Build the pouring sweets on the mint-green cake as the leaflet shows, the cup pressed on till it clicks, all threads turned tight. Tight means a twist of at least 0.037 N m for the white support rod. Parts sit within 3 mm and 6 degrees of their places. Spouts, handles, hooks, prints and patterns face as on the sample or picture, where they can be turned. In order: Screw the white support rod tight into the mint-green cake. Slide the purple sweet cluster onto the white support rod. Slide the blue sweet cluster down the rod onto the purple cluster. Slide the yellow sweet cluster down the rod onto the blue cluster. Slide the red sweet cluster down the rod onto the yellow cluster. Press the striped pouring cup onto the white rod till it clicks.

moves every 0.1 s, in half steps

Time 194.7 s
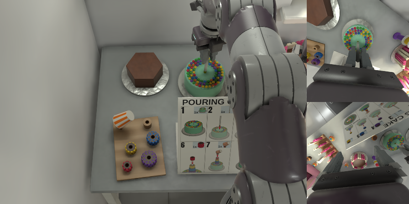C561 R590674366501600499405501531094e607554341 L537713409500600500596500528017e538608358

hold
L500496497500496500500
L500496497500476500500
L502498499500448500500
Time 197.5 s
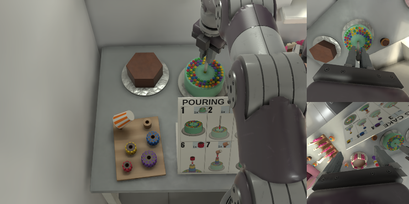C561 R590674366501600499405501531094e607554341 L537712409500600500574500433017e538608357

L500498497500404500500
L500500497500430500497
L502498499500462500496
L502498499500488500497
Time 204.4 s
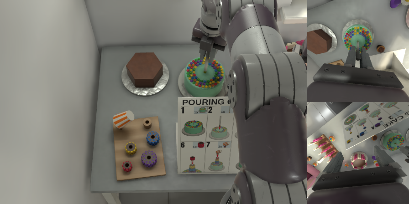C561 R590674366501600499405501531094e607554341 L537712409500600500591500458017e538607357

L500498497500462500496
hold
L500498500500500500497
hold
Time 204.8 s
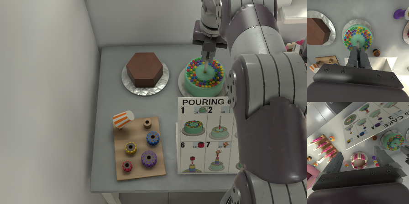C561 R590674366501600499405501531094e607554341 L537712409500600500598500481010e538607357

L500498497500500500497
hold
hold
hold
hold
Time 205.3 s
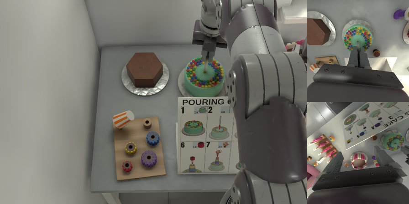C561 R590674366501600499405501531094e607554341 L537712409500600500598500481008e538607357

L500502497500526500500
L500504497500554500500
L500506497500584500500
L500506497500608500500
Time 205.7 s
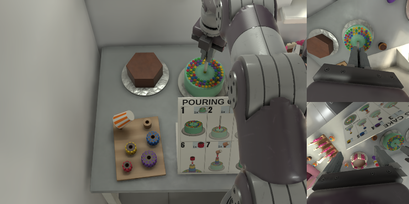C561 R590674366501600499405501531094e607554341 L537712409500600500579500439008e538608357

L500506497500620500500
L500506497500622500500
L500506497500622500500
L500506497500622500500
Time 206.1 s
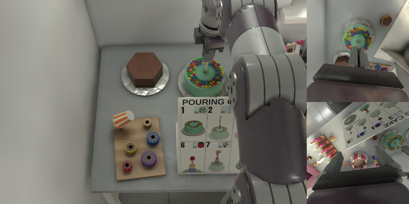C561 R590674366501600499405501531094e607554341 L537712409500600500502500400008e538608357

L500506497500620500500
L500508497500620500500
L500508497500622500500
L500508497500622500500
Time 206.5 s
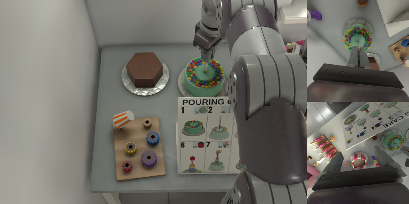C561 R590674366501600499405501531094e607554341 L537712409500600500423500436008e538608357

L500508497500622500500
L500508497500622500500
L500508497500622500500
L500508497500620500500
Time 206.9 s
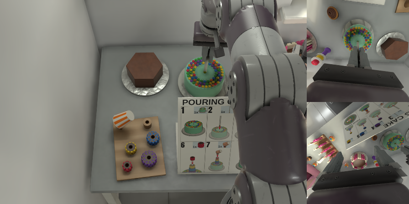C561 R590674366501600499405501531094e607554341 L537712409500600500402500520008e538608357

L500508497500620500500
L500510497500622500500
L500510497500622500500
L500510497500622500500
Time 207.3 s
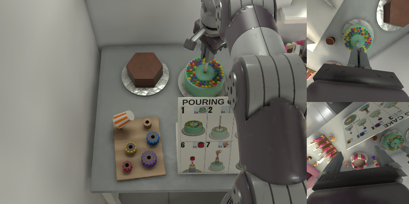C561 R590674366501600499405501531094e607554341 L537712409500600500454500589008e538608357

L500510497500622500500
L500510497500622500500
L500510497500620500500
L500510497500620500500
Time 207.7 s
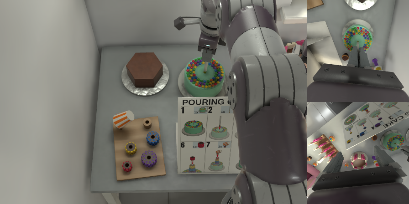C561 R590674366501600499405501531094e607554341 L537712409500600500540500592008e538608358

L500510497500622500500
L500512497500618500500
L500512497500596500500
L500512497500570500500
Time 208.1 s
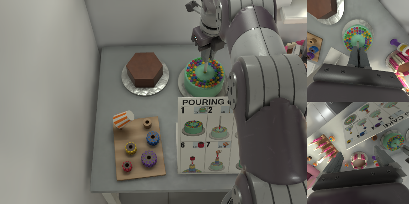C561 R590674366501600499405501531094e607554341 L537712409500600500592500538008e538608358

L500512497500540500500
hold
hold
hold
L500512497500500500509
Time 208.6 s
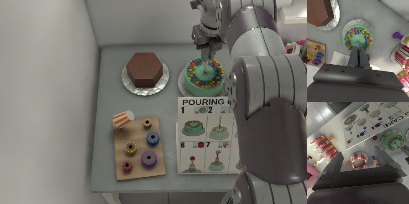C561 R590674366501600499405501531094e607554341 L537712409500600500596500527008e538608358

hold
L500510497
hold
L502494496503484500500
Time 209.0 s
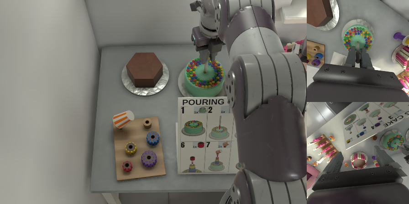C561 R590674366501600499405501531094e607554341 L537714409500600499596500527017e538609358

L500496497502458499500
L500498500500428500500
L500498500500400500500
L502496499500384500500
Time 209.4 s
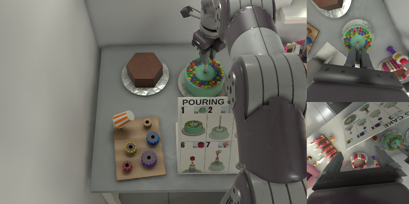C561 R590674366501600499405501531094e607554341 L537714409500600500571500570017e538609358

L500496497500380500500
L500496497500380500500
L500498497500380500500
L500498497498380501500
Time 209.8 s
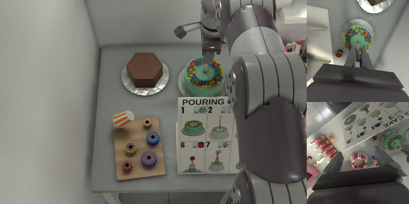C561 R590674366501600499405501531094e607554341 L537713409500600500490500600017e538608357

L500498497498380501500
L500496500500380500500
L502496499500380500500
L500496497500380500500
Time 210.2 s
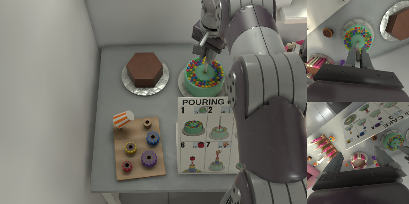C561 R590674366501600499405501531094e607554341 L537713409500600500416500555017e538608358

L500496497500380500500
L499498498500380500500
L500498497500380500500
L500496497500380500500
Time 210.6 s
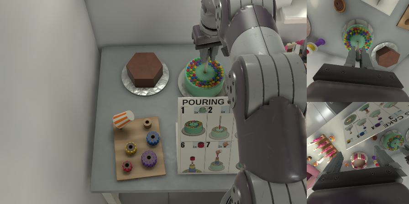C561 R590674366501600499405501531094e607554341 L537713409500600500405500469017e538608357

L502496499500380500500
L502498499500380500500
L500498497500380500500
L499496498500380500500
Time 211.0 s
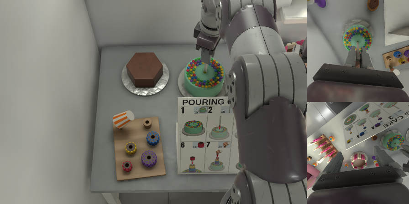C561 R590674366501600499405501531094e607554341 L537712409500600500464500407017e538608357

L499496498501380502500
L500496497501380502500
L502496499500380500500
L502498499500392500500
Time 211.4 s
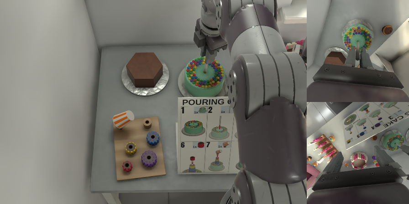C561 R590674366501600499405501531094e607554341 L537712409500600500551500414017e538607357

L500498497500412500500
L500498497500440500497
L500498497500472500496
L500498497500494500497
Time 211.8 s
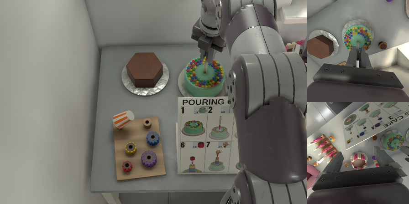C561 R590674366501600499405501531094e607554341 L537712409500600500584500446013e538608357

hold
L500498500500502500497
hold
hold
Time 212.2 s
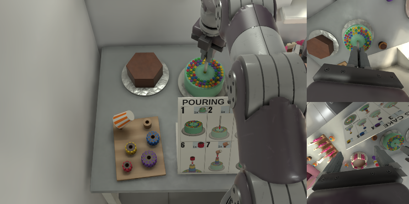C561 R590674366501600499405501531094e607554341 L537712409500600499584500445009e538608357

hold
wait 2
L500502497501528502500
L500504497502560499500
L500506497500590500500
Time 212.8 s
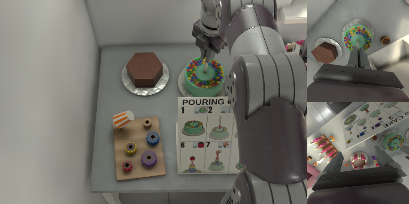C561 R590674366501600499405501531094e607554341 L537712409500600500564500423009e538608357

L502506499500610500500
L500506497500618500500
L500506497500620500500
L500506497500622500500
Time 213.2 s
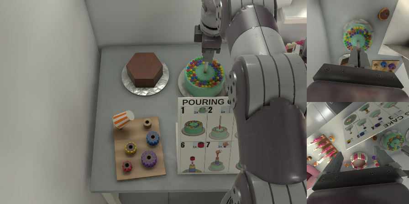C561 R590674366501600499405501531094e607554341 L537712409500600500494500400009e538608357

L500506497500622500500
L500508497500622500500
L500508497500622500500
L500508497500622500500
